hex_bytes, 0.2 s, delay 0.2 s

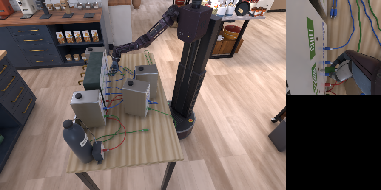R -276 793 1028, -50 41 -76, 27 91 31, 4, tips 7 29 104, 14 53 106, 6 38 53, -8 36 47, -19 35 43. Base. Camera 1830, 0 71 70, 100 0 0

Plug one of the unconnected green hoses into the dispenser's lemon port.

8067FB7FC7EF805809FFF800800800800800800800800800800800800800800800800800800
